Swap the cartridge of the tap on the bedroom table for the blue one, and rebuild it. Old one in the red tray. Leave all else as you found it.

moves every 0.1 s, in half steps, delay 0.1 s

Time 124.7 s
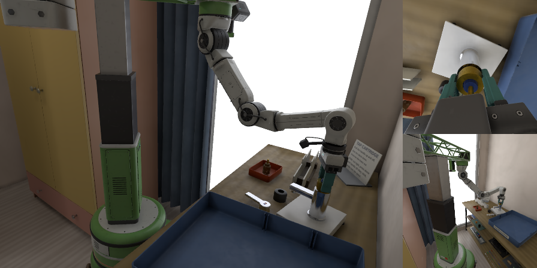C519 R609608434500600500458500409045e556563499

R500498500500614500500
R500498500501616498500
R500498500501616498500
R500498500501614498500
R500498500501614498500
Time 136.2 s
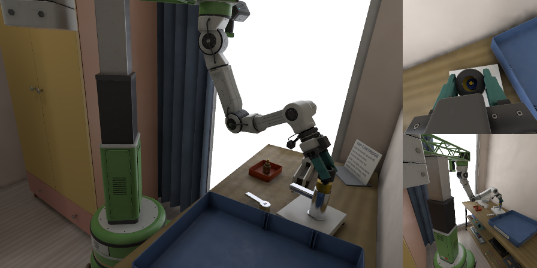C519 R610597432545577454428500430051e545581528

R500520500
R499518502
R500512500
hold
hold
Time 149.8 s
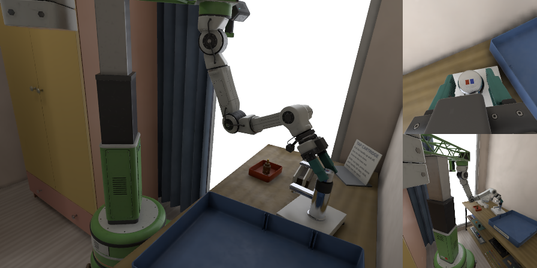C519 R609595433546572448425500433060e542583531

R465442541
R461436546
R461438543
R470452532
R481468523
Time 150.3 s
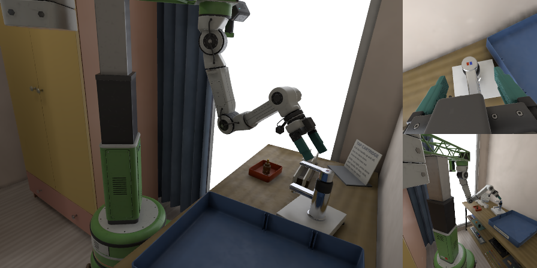C519 R600580443546572448425500433090e537585534

R491484511
hold
R500498500
hold
hold
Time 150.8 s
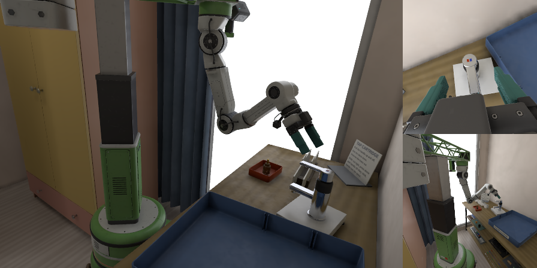C519 R599578445546572448425500433090e537585534

hold
hold
hold
hold
hold
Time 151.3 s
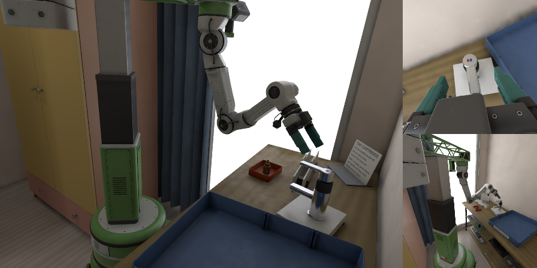C519 R599578445546572448425500433090e537585534

done
